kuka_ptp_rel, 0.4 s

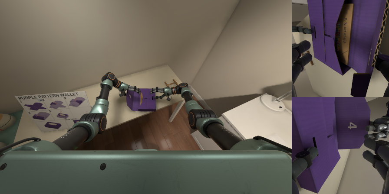R joints 36 4 35 72 -85 -109, 574 -64 104, 2 93 -37, 1 37 93, 74, tips 0 -46 145, 12 46 147, -12 46 147. L joints 32 1 58 42 -92 -92, 578 98 105, -2 -65 -76, 2 76 -65, 98, tips 0 59 145, 12 -56 147, -12 -56 147. Torso joints 797. Base. Head 0 57. Camera 121 1 766, 55 0 -84, 0 -100 0

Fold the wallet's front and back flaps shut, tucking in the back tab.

R: GRIP(94.3)
R: SET_thumb({thumb_x 0.0, thumb_y 0.9, thumb_z 0.8})
L: PTP_REL {A1 -0.46, A2 -2.44, A3 2.42, A4 0.45, A5 -0.55, A6 2.26}
L: GRIP(94.0)
L: SET_thumb({thumb_x 0.0, thumb_y -2.1, thumb_z 0.4})
